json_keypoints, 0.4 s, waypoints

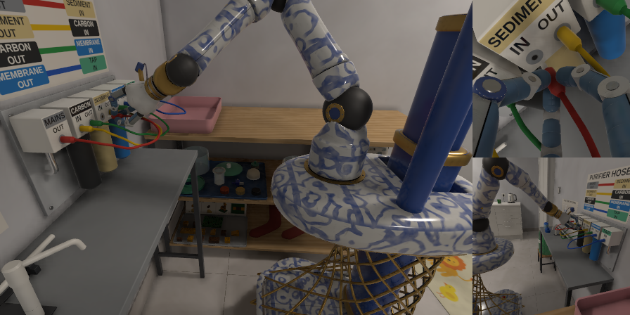R 669 -45 1013, 83 -21 -51, -55 -34 -76, 8, tips 0 -9 145, 12 7 146, -12 7 146. Base. Camera 297 602 1226, 5 -89 -46, -100 -6 1
{"arm": {"points": [568.5, -20.0, 1074.1, 676.5, -39.9, 1023.6, 660.8, -49.4, 1001.9], "thumb": [0.0, -9.1, 144.9], "index": [11.9, 7.2, 146.1], "middle": [-11.7, 7.0, 146.2]}, "base": [0.0, 0.0, 0.000]}

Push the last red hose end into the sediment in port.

{"arm": {"points": [579.6, -16.9, 1073.1, 686.0, -38.1, 1020.9, 675.2, -44.8, 1005.5], "thumb": [0.0, -3.7, 142.2], "index": [-12.0, 0.2, 132.1], "middle": [12.4, 1.0, 132.2]}, "base": [-0.1, 0.0, 0.000]}
